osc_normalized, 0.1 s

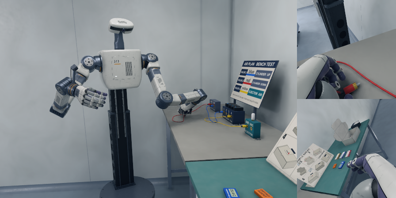R 588 -220 294, 22 93 -31, 97 -24 -3, 96, tips 15 -12 123, 21 106 124, 4 106 125, -13 107 122, -28 104 102. L 126 480 14, -41 16 -90, 35 94 0, 16, tips 17 -25 106, 17 -69 108, 6 -44 74, -10 -40 66, -21 -39 59. Base. Camera 1539 -367 442, -92 35 -18, 36 93 -4

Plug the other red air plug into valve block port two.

[0.000, 0.000, 0.000, 0.000, 0.000, 0.000, -1.00, 0.000, 0.000, 0.000, 0.000, 0.000, 0.000, 0.000, 0.000, 0.000, 0.000, 0.000, 0.000, 0.000, 0.000, 0.000, -0.003, -0.005, -0.040, 0.000, 0.000, 0.000, 0.66, 0.000, 0.000, 0.000, 0.000, 0.000, 0.000, 0.000, 0.000, 0.000, 0.000, 0.000, 0.000, 0.000, 0.000, 0.000, 0.000, 0.000, 0.000]
